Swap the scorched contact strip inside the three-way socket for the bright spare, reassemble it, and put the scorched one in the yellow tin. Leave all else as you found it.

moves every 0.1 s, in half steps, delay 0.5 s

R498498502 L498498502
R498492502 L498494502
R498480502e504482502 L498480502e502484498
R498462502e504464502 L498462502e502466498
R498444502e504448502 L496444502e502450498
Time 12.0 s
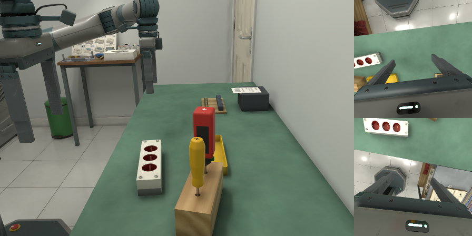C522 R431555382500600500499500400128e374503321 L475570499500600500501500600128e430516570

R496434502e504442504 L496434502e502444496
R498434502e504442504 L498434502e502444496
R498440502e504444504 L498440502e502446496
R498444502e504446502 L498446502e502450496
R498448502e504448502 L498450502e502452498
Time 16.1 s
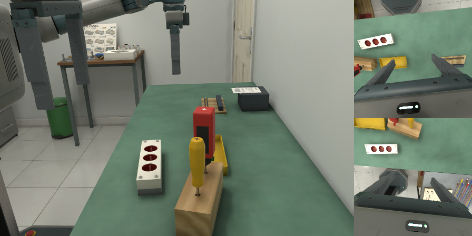C522 R453535367499600501488501401128e393481308 L497551478500600500496500600128e456495552

R555508526500546498500 L478528449500454500500
R555508526500546500500 L478528447500456500500
R555508526500548500500 L478528447500456500500e508502456
R555508526500548498500 L478528447498456500500e508504456
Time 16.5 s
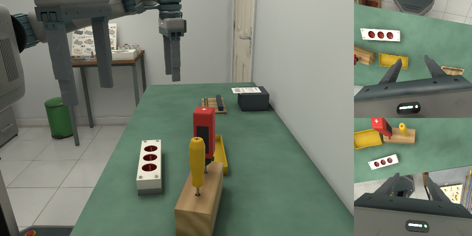C522 R462537371499600501462500407094e400478313 L494555469499600501472499596080e458496546

R553508526498546498500 L478526447498454500500
R553506526498546498500 L478526447498454500500
R555506526500546498500 L478526447500454500500
R557508526500546498500e544492546 L478528449500456500500
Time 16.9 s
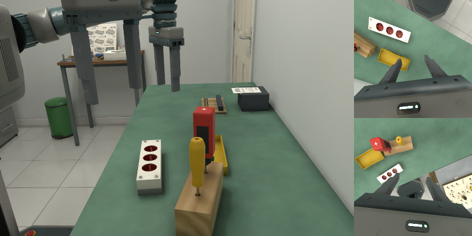C522 R472538375499600501438500422094e408474319 L490561460500600501446499584080e460497539

R555508526500546498500 L478528447500456498500
R555508526500546498500 L478528447498456498500
R555506526500546498500 L478528447498454500500
R555508526500546498500 L478528447498454500500
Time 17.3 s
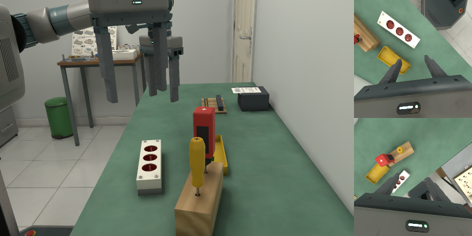C522 R482540379499600500418499442094e415472326 L487566450500600500425500566080e461498531

R555508526500548498500 L478528447500454500500
R555508526500548498500 L478528449500456498500
R553506524500546498500 L478528449500458500500e496500446
R543504520500536498500e536504551 L474530457500468500500e481438439
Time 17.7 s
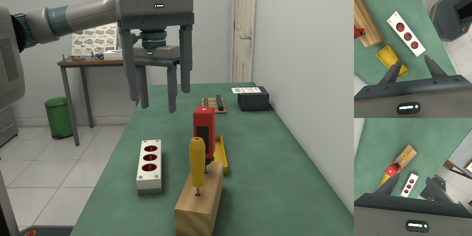C522 R492542383500600500405500467094e422471334 L484571440500600500410500544080e462499523

R533504517500528500500 L485526471500474500500e463384432
R525502513498522498500 L493520482498478498500e459384434
R521500513500520498500 L499520488498482498500e464418444
R521502513500518498500 L500534492498488498500e478464455
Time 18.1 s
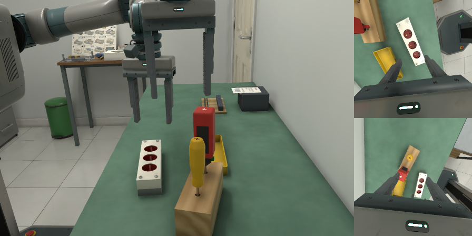C522 R503544388500600500400500499094e431472345 L480577430500600501401500514080e463502511

R518502511500516500500 L500540496e493498468
R512502507 L498530498e501512484
Le504512494
R500498502
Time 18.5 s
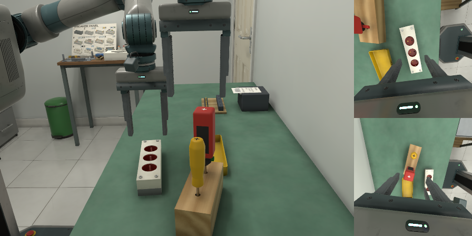C522 R509545390500600500401499516094e434471350 L478582424500600501400500499080e458487502

hold
hold
R498498502
hold
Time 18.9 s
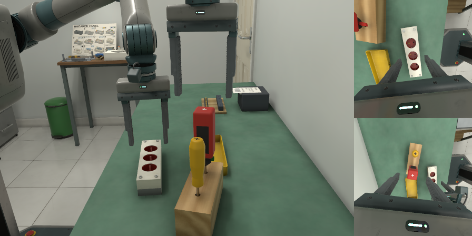C522 R513546392500600500403499525094e436472353 L478588423500600500400500494080e455483496

hold
hold
R496496502
R494494504 L496496504
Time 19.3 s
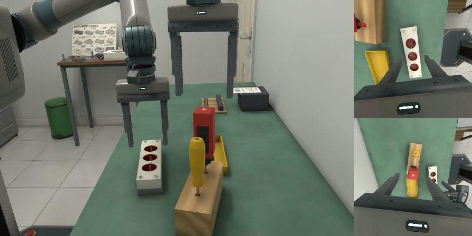C522 R513546392500600500403500525094e437472353 L478588423500600500400500494080e455483496

hold
hold
hold
hold
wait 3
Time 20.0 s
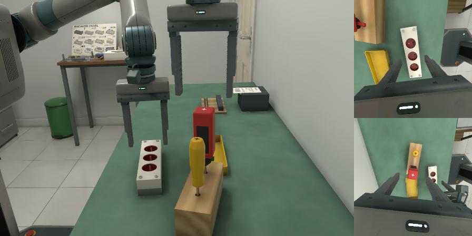C522 R513545392500600500403500525094e436472353 L477588423500600500400500494080e455482496

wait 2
L500514502
L500532500
L500550500e507534484
L498558502e505532480
L498558502e503530478
L498554502e503528480
L498544502e505530484
L498532502e504522490
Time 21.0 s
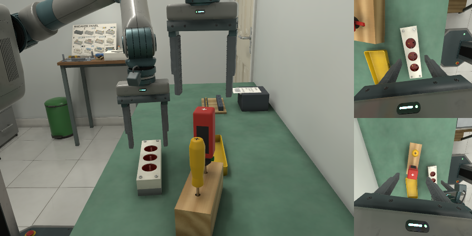C522 R512545392500600500403500525094e436472353 L478590423500600500400500494080e456484496

L498518502e504518494
Le502510498
hold
hold
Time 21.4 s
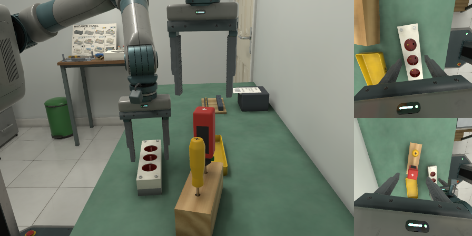C522 R513545392500600500403500525094e436472353 L478600423500600500400500494080e456488493

hold
L498498502500500500460
L498498502500500500460
L498498502500500500460
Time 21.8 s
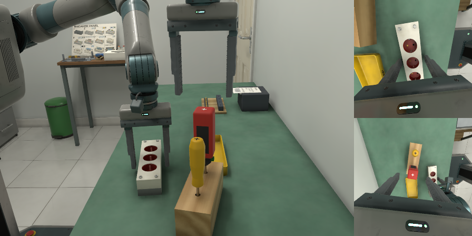C522 R513545392500600500403500525094e436472353 L478605423500600500400500494080e457491491

L498498502500500500490
R498508502500502498500 L498492502500500500490
R500528502 L498480502500500500490
R500552500 L498464502
R498572500 L500448504
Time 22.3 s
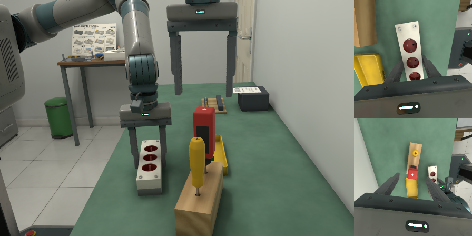C522 R513545392500600500403500525094e436472353 L478605423500600500400500494057e457491491

R498582502 L503444522500502500500
R498586502 L512452550500504500500e502472548
R498588502 L517468577500506500500e507478568
R498590504 L522482593500508500500e509484578
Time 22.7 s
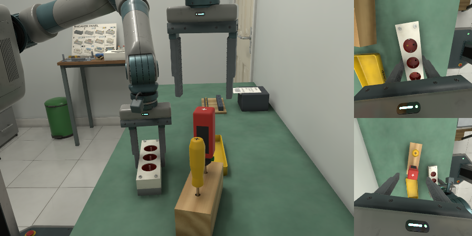C522 R513547392500600500403500526094e436473353 L478604423500600500400500494058e457490491

R498588502 L524490599500508500500e510490584
R498586502 L524492599500508500500e510496584
R504572500 L522496595500508500500e507502580
R510548498 L520504587500508500500e507508570
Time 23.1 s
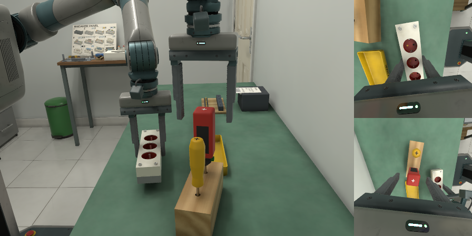C522 R513563392500600500403500526094e439481351 L479596427500600500400500496058e456484499

R518526495 L515516569500506500500e506514552
R522508495 L510528546e509524528
R520502495 L503530522500502500500e508524508
R520498495 L500518510
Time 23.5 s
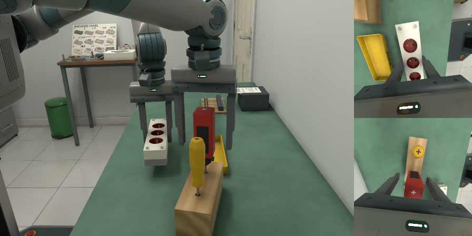C522 R513579392500600500403500526094e442488350 L483594444500600500400500501058e457481514

R516496495
R510496498
R496492502
R478486507 L498496500
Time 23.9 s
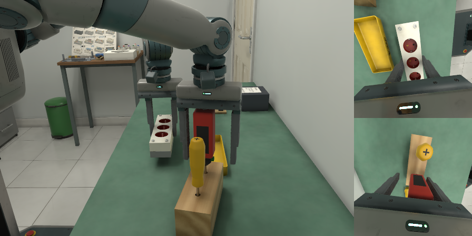C522 R516584391500600500403500526094e444491351 L486597455500600500400500504058e458483521

R468478509
R462476512
R468480509
R480488507
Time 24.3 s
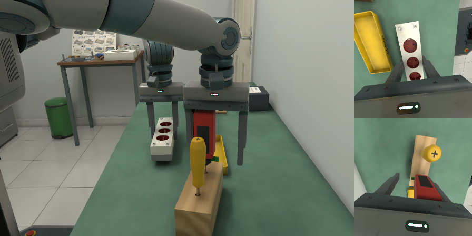C522 R519583390500600500403500526094e445492353 L486600456500600500400500504058e458484521

hold
hold
R498496502500500500460
R496496502498500500460
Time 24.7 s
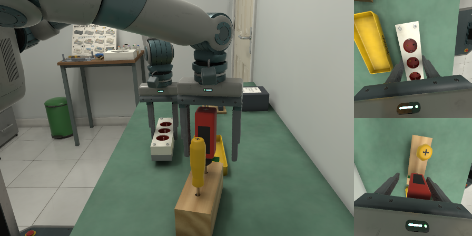C522 R514581392501600500403501526094e442489350 L486600456500600500400500504058e458484521

R496496502498500500460e507500512
R496498502500500500460e507498512
R498498502500500500460e504502508
R498498502500500500490
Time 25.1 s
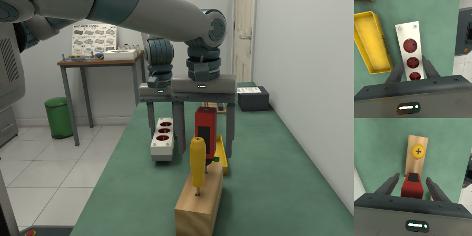C522 R513580392501600500404501526094e442488350 L486600456500600500400500504058e458484521

R498496502500500500490
R498482502500500500490
R498464502
R498444502
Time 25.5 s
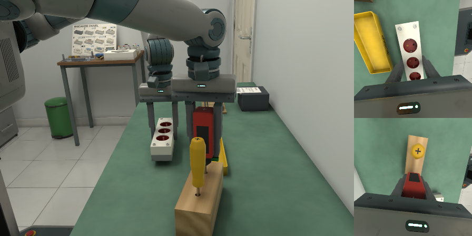C522 R513580392501600500404501526042e442487350 L486600456500600500400500504058e458484521

R496432502
R496420502
R496412502
R498416500
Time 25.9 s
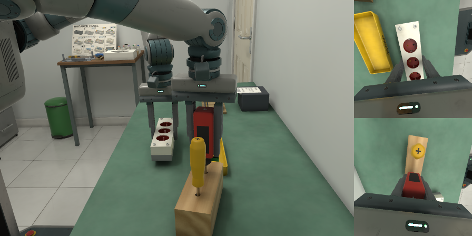C522 R513579392500600500403500526042e442487351 L486600456500600500400500504058e458484521

R498432502
R498458502e501484514
R496478502
hold
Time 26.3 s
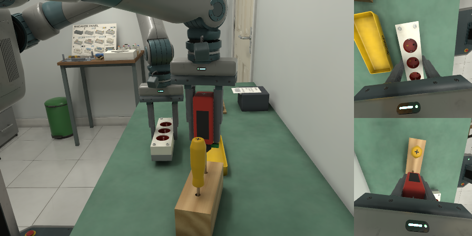C522 R513569392500600500403500526042e440483351 L486600456500600500400500504058e458484521

hold
hold
R498496502
hold
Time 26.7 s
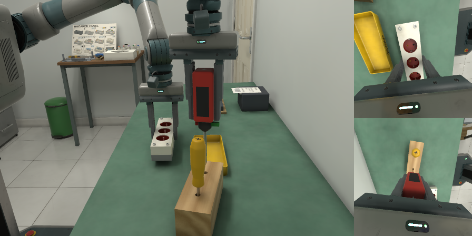C522 R513558392500600500403500526042e438478351 L486600456500600500400500504058e458484521

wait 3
R492494508500494500500 L498508504
R487492513500484500500 L498518504
R481488521500474500500 L498524504
R477486527500464500500 L498518504
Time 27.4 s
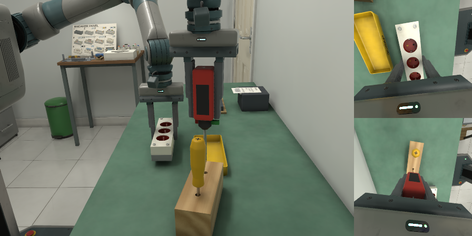C522 R513557392500600500403500526042e438477352 L486600456500600500400500504058e458484521

R473486531500458500500 L498510502
R473488531500456500500 L496504502500500500527
R473488533500456500500 L496500502
R473490533500456500500
R473490533500456500500e502498508
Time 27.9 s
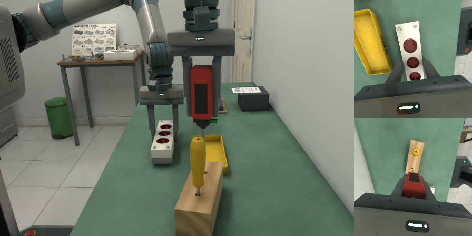C522 R511557394500600500401500516042e438476351 L486604456500600500400500504058e459487520

R473490533500454500500
R473490531500454500500
R473492531500454502500 L498498502
R475492529500454502500 L498498506492500500500
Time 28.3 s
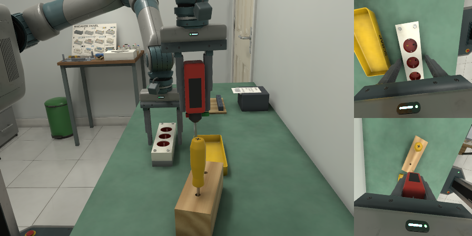C522 R508555399501600500400500493042e437476350 L486605456500600500400500504085e459487520

R475494529500454500500 L499500512484500501500
R473496533500456500500 L499500520472500501500
R470496537500456500500 L499500524462500502500
R468498539498456500500e509500514 L499498528456500502500
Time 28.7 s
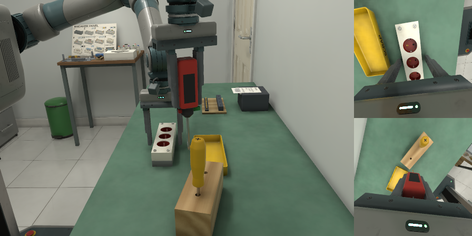C522 R503554404501600500406501466042e437475351 L486605456500600500400500504085e459487520

R468500539498454500500e509500514 L499498530452500502500
R470502537500454500500e509502514 L499498530452500502500
R471504535500454500500 L499496530450500502500
R471506533500454500500 L499496530452500504500
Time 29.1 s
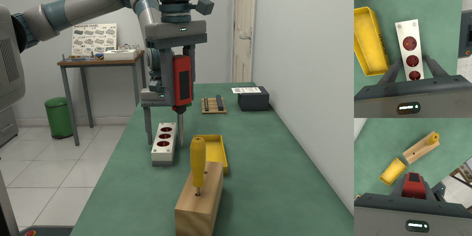C522 R499554409500600500421501439042e437476351 L486605458499599489400500504085e459490533

R471508533500456500500 L499494532452500504500
R471508533500456502500 L501494532452500502500
R471510531500456502500 L501492532450500502500
R473512531500454500500 L501492534450498502500
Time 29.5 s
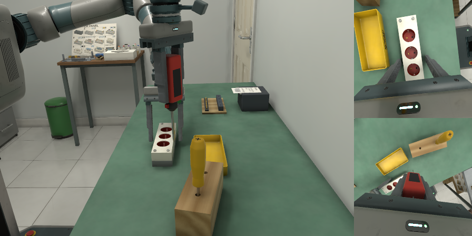C522 R494554415501600500438500422042e438475352 L486605462499594466400500504085e457497552

R473512529500456500500 L499492534452498502500
R473516529500462500500e513510513 L499492530456500502500
R471520529500470500500e513508515 L499494524462500502500
R471526531e513508517 L499500512474500501500
